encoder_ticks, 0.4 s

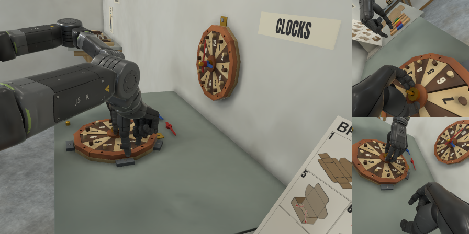R joints 131 75 -120 120 106 -54 -10, 414 -259 125, 0 0 -100, 64 77 0, 23, tips 15 20 125, 15 73 125, 7 43 74, -10 40 66, -21 39 60. L joints 103 32 -103 106 107 -44 -20, 420 0 53, 0 0 -100, -6 100 0, 34, tips 15 -22 124, 24 -71 125, 7 -72 125, -10 -41 65, -21 -38 58. Torso joints 248. Base. Camera 274 -843 455, 36 85 -39, 93 -37 5
3535,2905,684,3409,3255,1436,1931,23,15,20,125,15,73,125,7,43,74,-10,40,66,-21,39,60,3221,2418,871,3254,3261,1545,1815,34,15,-22,124,24,-71,125,7,-72,125,-10,-41,65,-21,-38,58,248,0,0,2048

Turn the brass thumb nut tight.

3536,2904,684,3409,3256,1436,1932,23,15,21,124,15,74,125,7,44,73,-10,40,65,-21,39,60,3265,2418,830,3389,2847,1527,2525,34,15,-22,124,24,-71,125,7,-72,125,-10,-40,66,-21,-39,59,247,0,0,2048
